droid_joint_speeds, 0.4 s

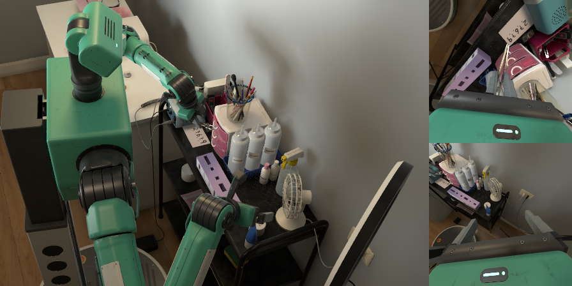R joints 7 63 27 143 -92 86 -8, 420 -317 462, 60 43 -68, 73 -63 25, 110. L joints 28 62 -51 138 39 -89 20, 429 276 192, 38 4 -93, 64 71 29, 14. Torso joints 767. Base. Camera 90 -1035 1527, 20 66 -73, 97 -21 8

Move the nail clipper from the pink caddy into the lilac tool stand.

[0.00, 0.00, 0.00, 0.00, 0.00, 0.00, 0.00, 0.00, -0.08, -0.81, -0.04, -0.09, -0.30, -0.31, 0.95, 1.00, 0.000, 0.000, 0.000, 0.000]
